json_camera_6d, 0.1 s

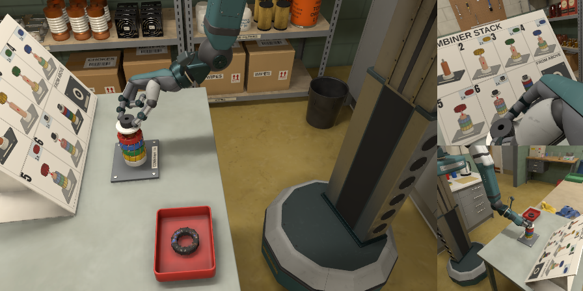R -199 -62 756, -44 89 -12, -85 -37 38, 16, tips 15 24 125, 15 65 126, 6 45 62. Camera 614, 0 -72 -69
{"arm": {"position": [-0.199, -0.062, 0.756], "rotation": [-0.295, -0.266, -0.918, -0.847, -0.371, 0.380], "gripper": 0.016, "thumb": [0.015, 0.024, 0.125], "index": [0.015, 0.065, 0.126], "middle": [0.006, 0.045, 0.062]}}

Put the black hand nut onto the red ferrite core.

{"arm": {"position": [-0.200, -0.060, 0.759], "rotation": [-0.294, -0.266, -0.918, -0.848, -0.370, 0.379], "gripper": 0.000, "thumb": [0.016, 0.038, 0.121], "index": [0.017, 0.051, 0.122], "middle": [0.006, 0.045, 0.062]}}
